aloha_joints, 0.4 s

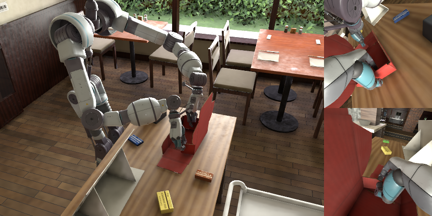R joints 39 29 -36 93 -4 -103 122, 727 -312 47, 37 0 -93, 0 -100 -1, 0, tips 24 50 132, 28 68 134, 9 56 79. L joints 76 23 -84 78 82 -55 -46, 716 -57 61, 17 14 -98, 5 99 15, 17, tips 21 -41 154, 21 -101 154, 8 -55 92. Torso joints 550. Base. Camera 1056 -1509 1111, -30 78 -54, 94 35 -1
[1.333, 0.399, -1.464, 1.365, 1.424, -0.957, -0.805, 0.14, 0.021, -0.041, 0.154, 0.021, -0.101, 0.154, 0.008, -0.055, 0.092, 0.686, 0.499, -0.633, 1.628, -0.063, -1.789, 2.137, 0.00, 0.024, 0.050, 0.132, 0.028, 0.068, 0.134, 0.009, 0.056, 0.079, 0.550, 0.000, 0.000, 0.000]

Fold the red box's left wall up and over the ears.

[1.332, 0.399, -1.463, 1.360, 1.426, -0.959, -0.810, 0.09, 0.021, -0.046, 0.153, 0.021, -0.100, 0.154, 0.008, -0.054, 0.093, 0.688, 0.497, -0.631, 1.622, -0.061, -1.787, 2.139, 0.00, 0.028, 0.067, 0.123, 0.032, 0.051, 0.121, 0.009, 0.055, 0.079, 0.549, 0.000, 0.000, 0.000]
